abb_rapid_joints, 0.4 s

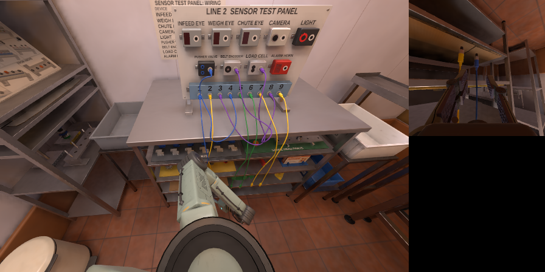R joints -24 68 144 106 -29 -110 13, 584 27 471, 50 71 -50, -82 58 0, 40. Torso joints 581. Base. Head 10 45. Camera 236 14 1313, 70 12 -71, 17 -99 0
MoveAbsJ [-24.5,67.6,143.9,105.7,-29.2,-110.4,13.3], vmax, fine, tool0;
g_MoveTo 40.0;
Set_torso [581.1];
Set_base [0.0,0.0,0.0];
Set_head [9.9,45.0];

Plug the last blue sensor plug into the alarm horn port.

MoveAbsJ [-24.9,67.5,144.2,104.4,-29.0,-109.0,13.5], vmax, fine, tool0;
g_MoveTo 28.0;
Set_base [0.2,0.0,0.0];
Set_head [9.8,44.9];
